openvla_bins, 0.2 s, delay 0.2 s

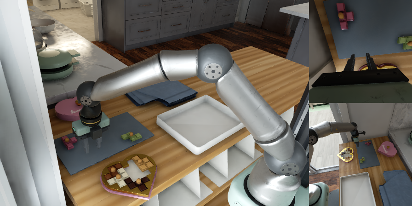R -215 151 903, -11 80 59, 80 -29 53, 33. Base. Camera 695, 6 -84 -54

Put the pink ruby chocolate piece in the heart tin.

98 117 144 131 123 127 77 128 128 128
